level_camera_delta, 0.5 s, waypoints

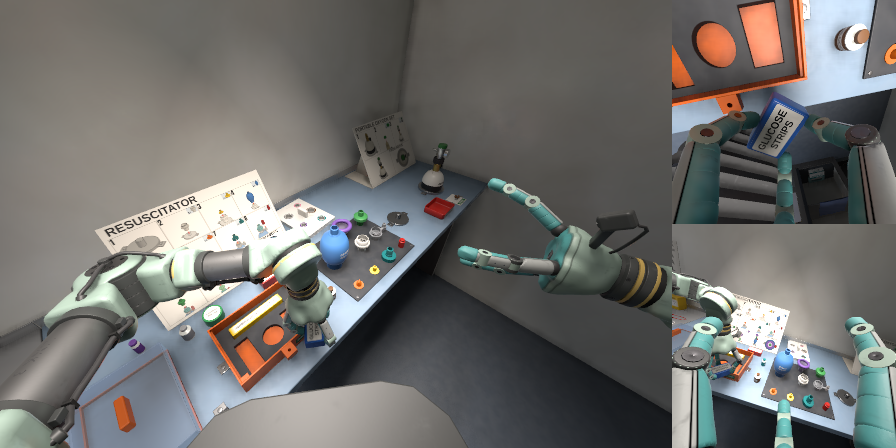R 224 249 281, -80 7 60, 59 25 77, 142, tips 0 -82 147, 71 41 147, -71 41 147. L -38 521 271, 13 99 1, 40 -6 91, 56, tips 0 34 146, 34 -19 147, -30 -16 146. Base. Camera 616, 0 63 77, 100 0 0

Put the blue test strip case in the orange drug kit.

R503501502500500500500 L502500501500500500485t500498499i493505498m505500499 B534435612
